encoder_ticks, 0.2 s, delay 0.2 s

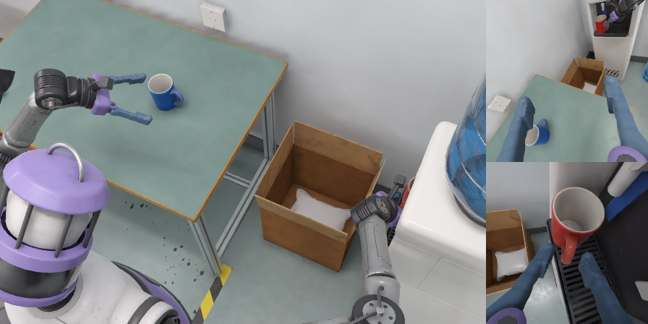R joints 74 53 -100 74 -140 45 -103, 662 -482 39, 62 -30 -73, -44 -90 -1, 38. L joints 50 40 -22 122 -111 81 -1, 509 157 355, 58 -61 -53, -78 -61 -15, 100. Torso joints 166. Camera 1 -455 1296, 41 29 -86, 46 -89 -8
2895,2652,914,2888,460,2555,872,38,2621,2498,1799,3441,782,2968,2040,100,166

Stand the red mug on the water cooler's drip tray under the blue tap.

2918,2683,925,3021,428,2653,924,38,2621,2498,1799,3441,782,2968,2040,100,166
